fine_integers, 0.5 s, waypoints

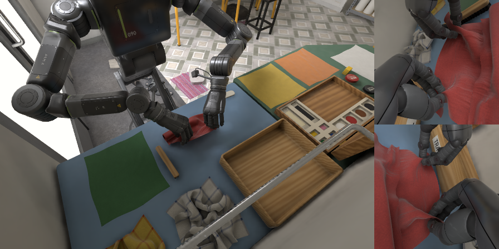R 503 -61 69, 26 0 -97, 55 82 15, 0, tips 16 42 123, 21 57 125, 4 57 125, -13 52 122, -27 54 109. L 511 74 69, 26 0 -97, -56 82 -15, 0, tips 16 -44 122, 21 -57 125, 4 -56 124, -12 -53 122, -28 -55 109. Base. Camera 824 -219 663, -50 28 -82, 52 85 -2
50314,-6083,6911,8678,27539,1102,0,1590,4207,12275,2097,5657,12521,405,5692,12451,-1251,5236,12151,-2724,5401,10947,51090,7439,6901,-8757,27503,-1129,0,1573,-4383,12197,2127,-5679,12477,443,-5568,12392,-1241,-5325,12172,-2794,-5507,10899,0,0,0

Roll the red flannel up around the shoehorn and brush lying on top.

46847,-6195,7749,8181,25859,1843,15,1675,4996,11972,2069,5139,12343,416,5433,12347,-1252,5318,12152,-2737,5478,10947,47559,7699,7726,-8222,25813,-1829,53,1635,-4721,12046,2081,-5081,12277,441,-5593,12385,-1241,-5280,12171,-2787,-5479,10898,20,-19,2
